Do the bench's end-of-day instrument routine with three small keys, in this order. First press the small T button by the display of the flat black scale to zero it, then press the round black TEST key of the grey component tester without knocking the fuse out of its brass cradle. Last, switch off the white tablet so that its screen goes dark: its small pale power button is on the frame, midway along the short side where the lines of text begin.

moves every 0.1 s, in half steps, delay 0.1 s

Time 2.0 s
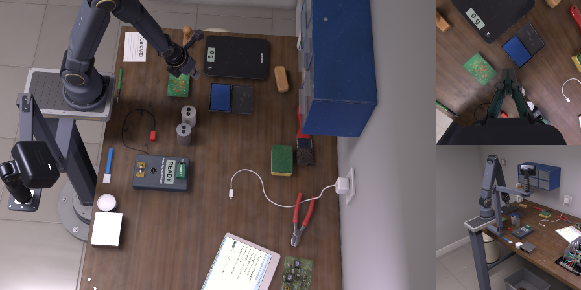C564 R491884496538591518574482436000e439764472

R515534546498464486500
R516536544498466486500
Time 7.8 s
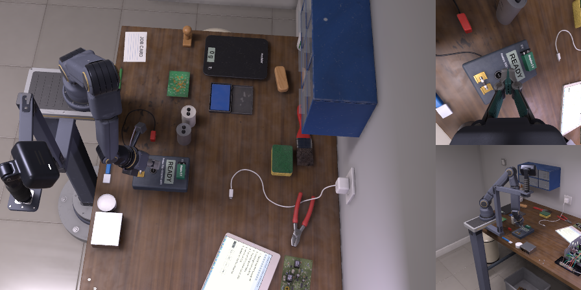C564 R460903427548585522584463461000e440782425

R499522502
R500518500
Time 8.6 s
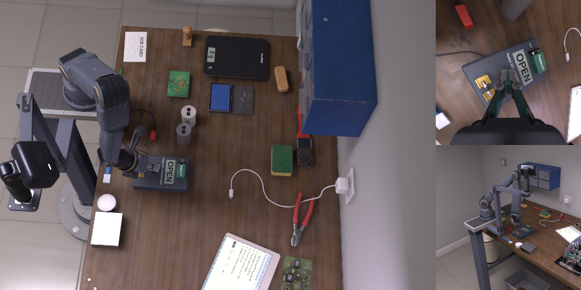C564 R459909428549585522584462461000e444788421

R504468497500502500500
R525456481499512497500
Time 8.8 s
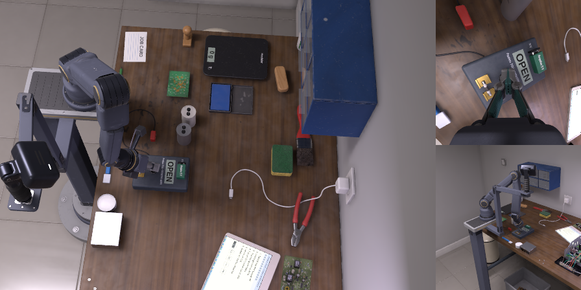C564 R459908428548585522584462461000e443787422

R548456462500524496500
R565462445500530496500
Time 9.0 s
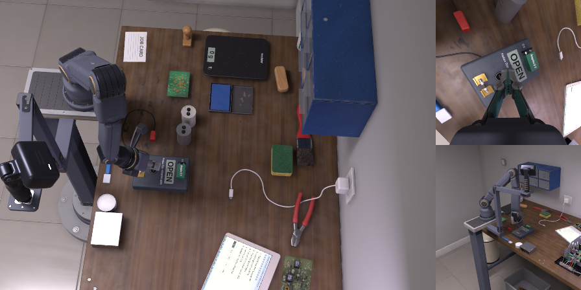C564 R462904426550584520582462458000e442782426

R576470437498534495500
R581478436499534493500
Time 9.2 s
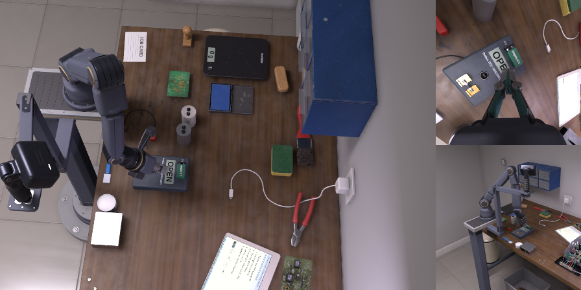C564 R469899420553584514576460449000e441779429

R580484433499534493500
R581488431499536493500
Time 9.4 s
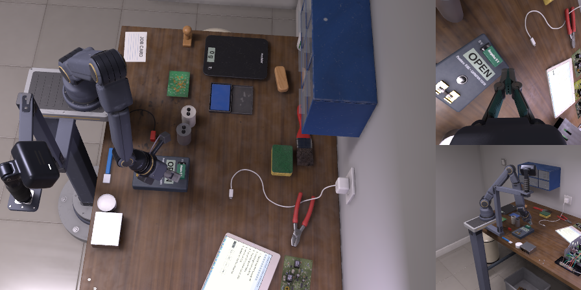C564 R478897413556582507568459439000e443779431

R583494432499536493500
R583498432499536493500
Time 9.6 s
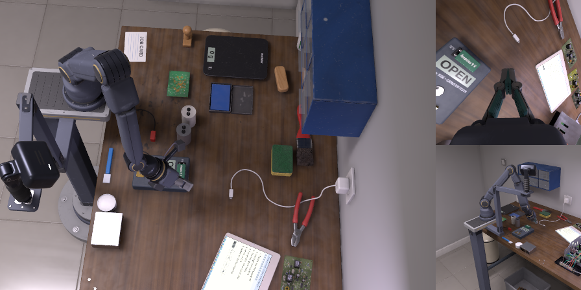C564 R487895405559581499558457431000e445780431

R581502431497536492500
R581506431496536494500e520532479
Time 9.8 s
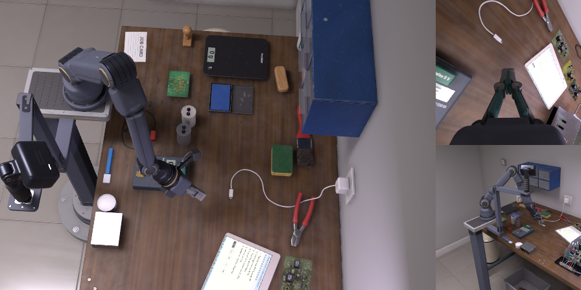C564 R496895398560580491547456423000e448782431

R581510431498536495500e512536468
R580514430499536493500e521544470
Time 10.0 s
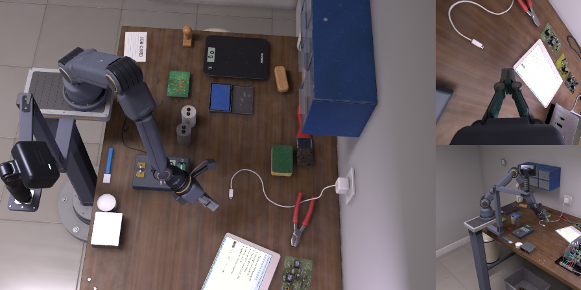C564 R506896390560578482535454418000e451785429

R579518432497534492500e538552481
R576526433496534494500e553560493
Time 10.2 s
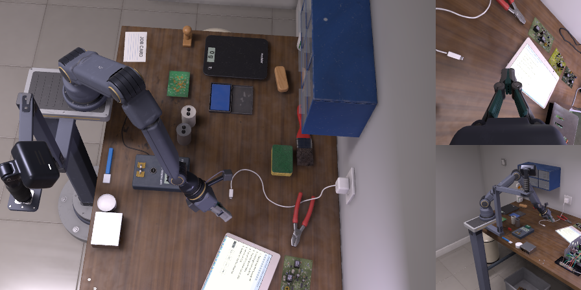C564 R515897382559577474522453414000e453790425

R572532436498534495500e561568504
R556532450500528496500e555562510
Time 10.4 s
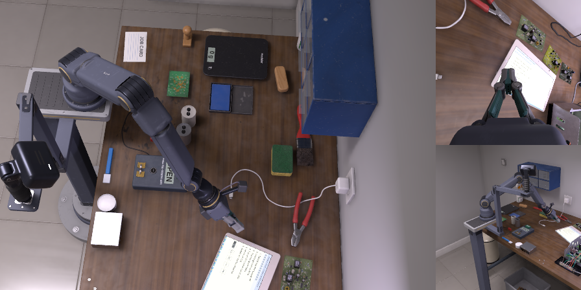C564 R524900375557575466510452413000e458797423

R539528466499520497500e543548513
R520516483496512498500e526528511
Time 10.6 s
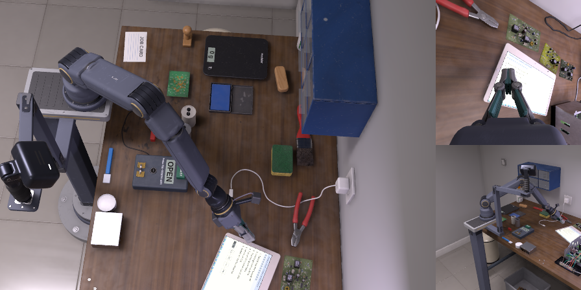C564 R530903369554574460499453412000e464804424

Re511510505
R498502499
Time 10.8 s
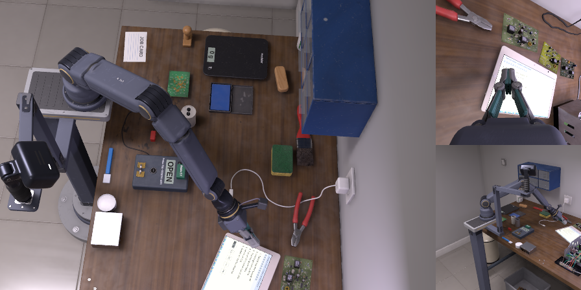C564 R533905367552574457494452412000e467807425

hold
hold
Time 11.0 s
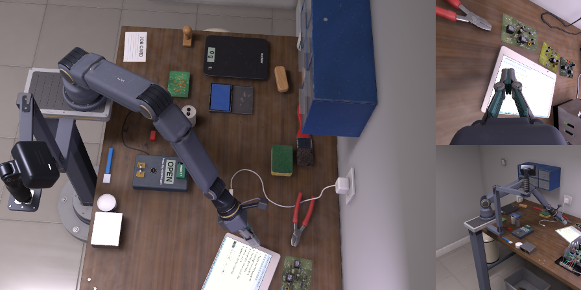C564 R533905367552573456494452413000e467807425

hold
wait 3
R504520506
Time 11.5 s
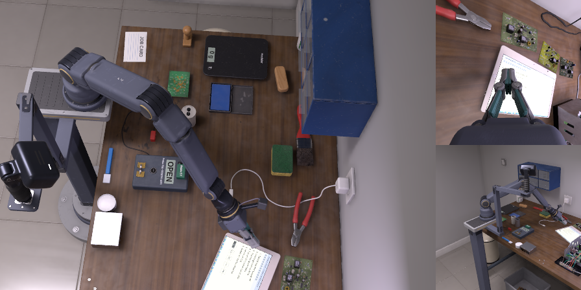C564 R533905367552573456494452413000e467807425

R507536513
R507538513
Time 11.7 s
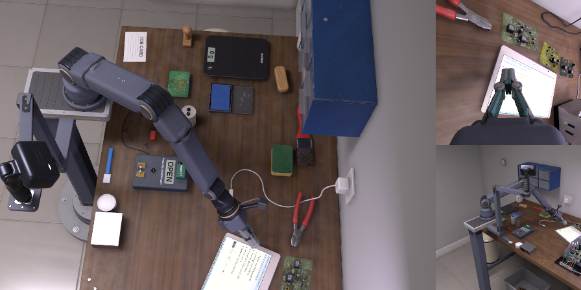C564 R533907368552573456494452413000e468809425

R504530509
R501522503
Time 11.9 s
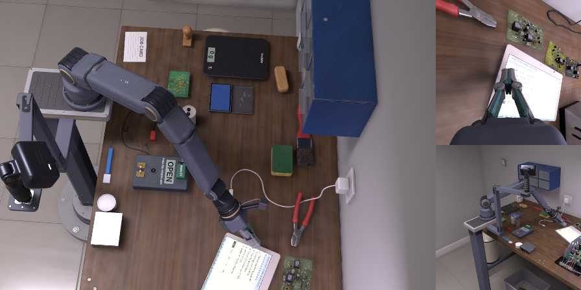C564 R534911369552573456494452413000e470812426

R500516500
R500514500
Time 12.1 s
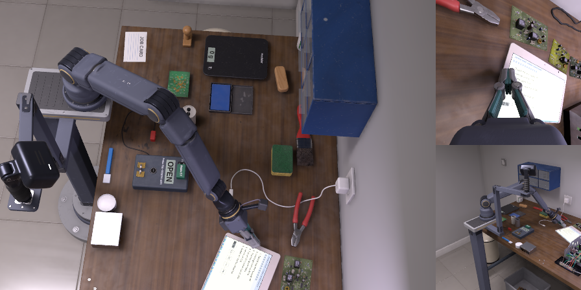C564 R534914369552573456494452413000e471814426

R500512500
hold
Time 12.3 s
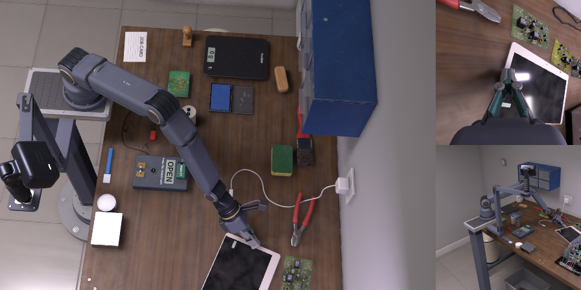C564 R534915369552573456494451413000e471815426

hold
R500490500
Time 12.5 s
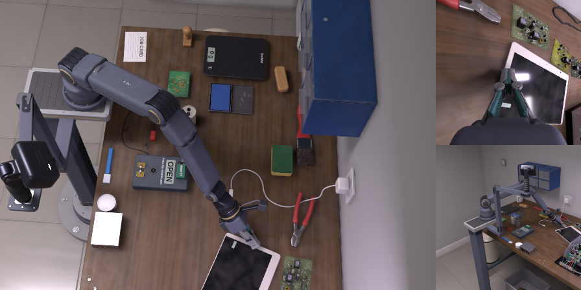C564 R534915369552573456494451413000e471815426

R497470501502500501540
R493450505500500500540
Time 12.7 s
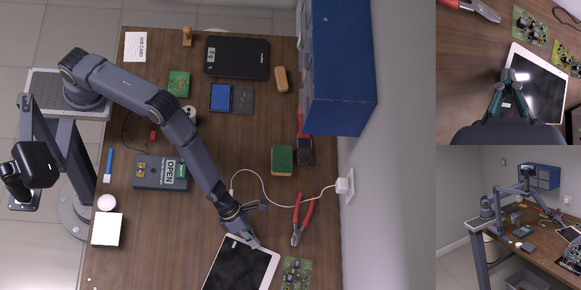C564 R534914369552573456494451413000e471814426

R486442511500500500540
R478436518500500500540
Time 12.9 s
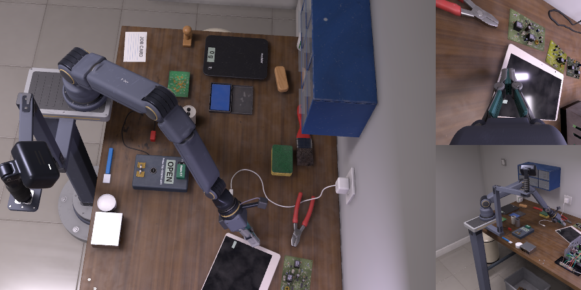C564 R533909370552573456494452413000e469809427

R470434525502500501540
R463438533502500501540
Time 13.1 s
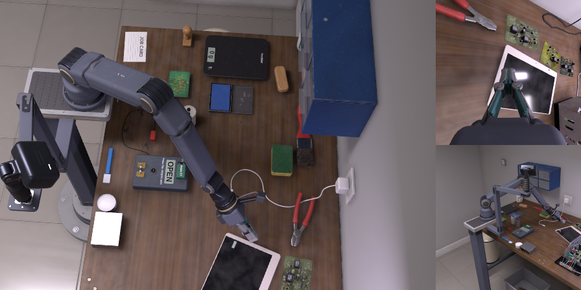C564 R531902372552573456494451413002e467802429

R458444535500500500540
R454450539500500500540e470440537
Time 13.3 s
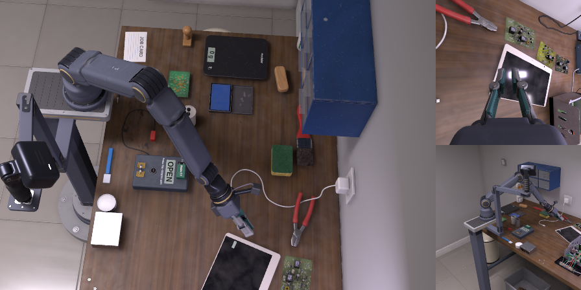C564 R527895375552573456494452412017e463795431

R453458541500500500540e470446537
R461468534500500500540e472458529
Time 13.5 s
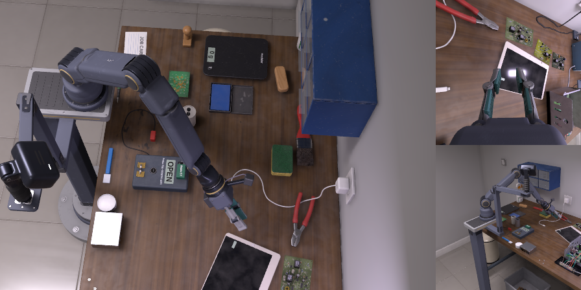C564 R522889380552573456494452413035e459788435

R470480525500500500540e479472519
R485490513500500500540e490486511
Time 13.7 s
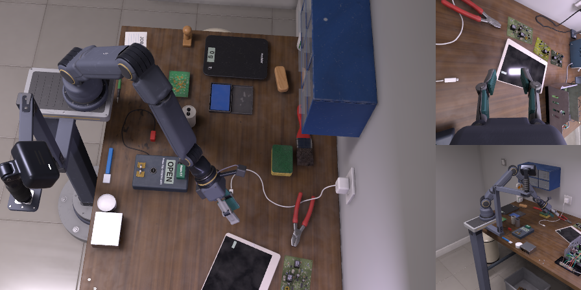C564 R517885384552573456494452413053e456783439

R496498503502500501535e498496504
hold
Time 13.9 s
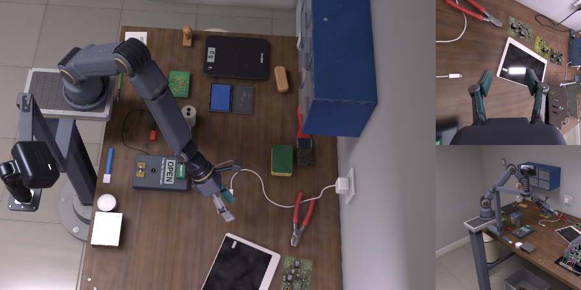C564 R515884385553573456494452413070e455781440

R500500500
hold
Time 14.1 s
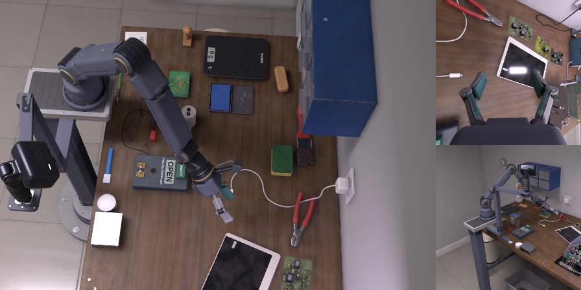C564 R515884385552573457494452412088e455781440

hold
hold
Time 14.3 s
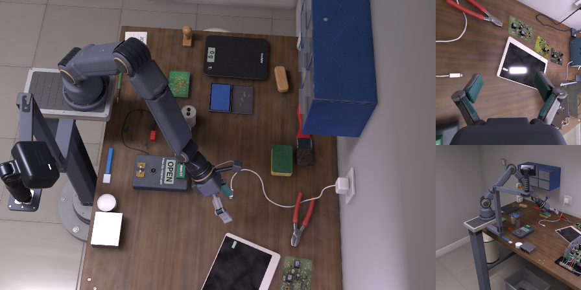C564 R515884385552573457494452412096e455781440

hold
hold
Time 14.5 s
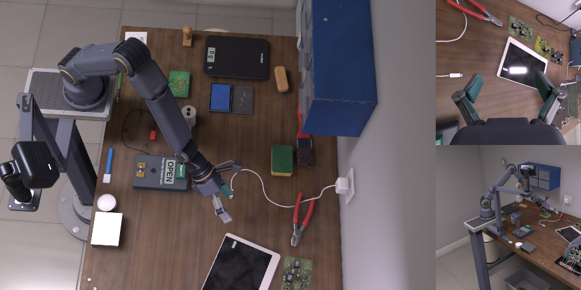C564 R515884385552573457494452412096e455781440

hold
hold
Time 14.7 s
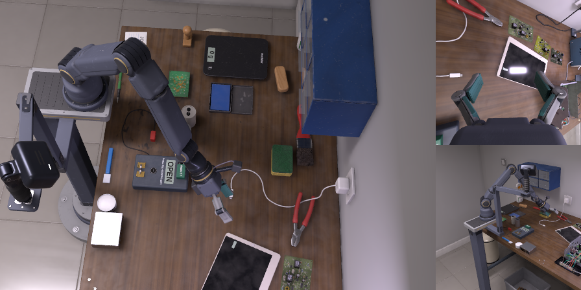C564 R515884385552573457494452412096e455781440

hold
hold
